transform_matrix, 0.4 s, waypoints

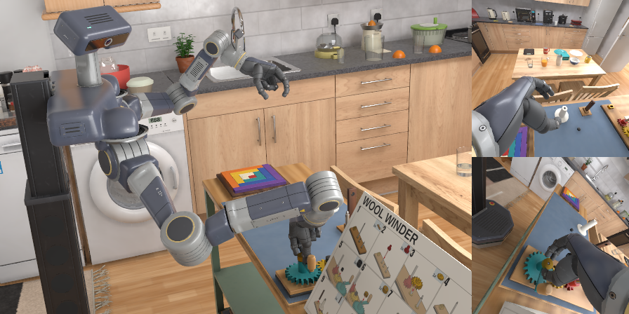R 469 -430 89, 0 0 -100, 7 100 0, 26, tips 14 26 124, 24 67 125, 6 67 125, -10 41 63, -22 39 57. L 590 38 358, 9 -65 -76, -99 -14 0, 50, tips 15 -15 124, 24 -79 125, 6 -80 125, -10 -40 66, -22 -39 59. Base. Camera 25 -1522 782, 25 90 -35, 95 -29 -7
right matrix: -0.997 0.074 0.001 0.469 0.074 0.997 0.002 -0.430 -0.001 0.002 -1.000 0.089; gripper: 0.026; thumb: 0.014 0.026 0.124; index: 0.024 0.067 0.125; middle: 0.006 0.067 0.125; ring: -0.010 0.041 0.063; little: -0.022 0.039 0.057
left matrix: 0.104 -0.990 0.091 0.590 -0.751 -0.138 -0.645 0.038 0.652 -0.002 -0.758 0.358; gripper: 0.050; thumb: 0.015 -0.015 0.124; index: 0.024 -0.079 0.125; middle: 0.006 -0.080 0.125; ring: -0.010 -0.040 0.066; little: -0.022 -0.039 0.059
base: 0.000 0.000 0.000

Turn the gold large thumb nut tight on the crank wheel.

right matrix: -0.997 0.079 -0.001 0.469 0.079 0.997 0.000 -0.431 0.001 0.000 -1.000 0.088; gripper: 0.020; thumb: 0.015 0.031 0.124; index: 0.024 0.062 0.125; middle: 0.006 0.063 0.125; ring: -0.010 0.040 0.066; little: -0.022 0.039 0.059
left matrix: 0.103 -0.990 0.091 0.590 -0.751 -0.138 -0.646 0.038 0.652 -0.002 -0.758 0.358; little: -0.021 -0.039 0.059
